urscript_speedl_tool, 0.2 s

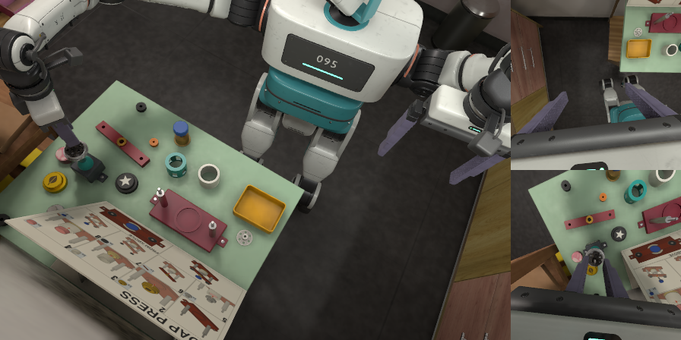R -333 718 397, 1 100 0, 50 0 -86, 31. L 366 538 280, 0 100 0, -93 0 37, 128. Camera 1758, 11 90 42, 99 -12 0

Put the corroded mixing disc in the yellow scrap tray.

speedl(in_tool([-0.036, -0.003, 0.025, 0.00, 0.00, 0.00]), a=5) # right
rq_move(192) # right
speedl(in_tool([0.000, 0.000, 0.000, 0.00, 0.00, 0.00]), a=5) # left
rq_move(0) # left
